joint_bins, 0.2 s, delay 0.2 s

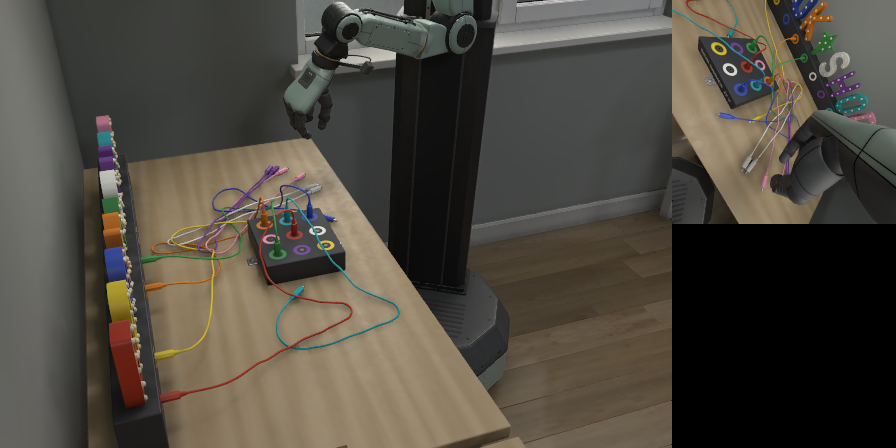R joints 39 -12 121 -14 -89 -8, 308 -249 180, -41 -2 -91, 71 -63 -31, 10, tips 20 35 148, 21 77 150, 8 53 89, -14 48 80. Torso joints 827. Base. Camera 1710 186 840, -82 -22 -53, -26 97 -1

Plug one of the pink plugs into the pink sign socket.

123 132 123 108 120 154 22 128 128 128 128 128 128 128 128 128 128 128 128 128 128 128 128
